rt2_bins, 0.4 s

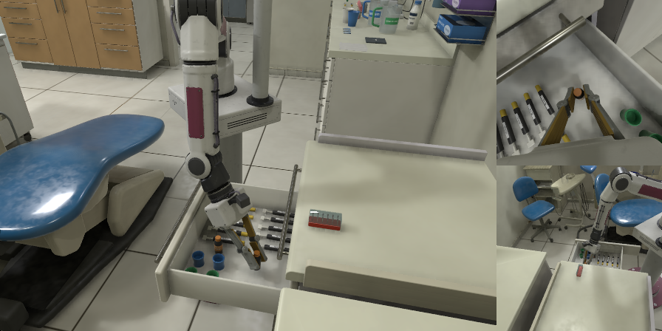R 212 561 663, -19 55 -81, 94 33 0, 20. Camera 577 1070 1350, -46 -70 -55, -84 55 1

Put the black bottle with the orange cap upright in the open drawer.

0 128 129 125 128 128 128 236
